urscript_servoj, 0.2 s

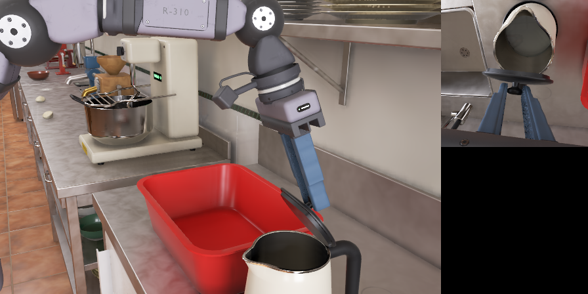R joints 65 36 58 -6 66 -6, 290 -553 293, 5 -34 -94, 85 51 -14, 24. Torso joints 934. Camera -309 -596 561, 91 29 -31, 31 -95 0
servoj([1.1316, 0.6326, 1.0157, -0.1072, 1.1585, -0.0987])
rq_move(208)
set_torso([0.934])

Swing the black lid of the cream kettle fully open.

servoj([1.1198, 0.7288, 0.8439, -0.1181, 1.2337, -0.1308])
rq_move(215)
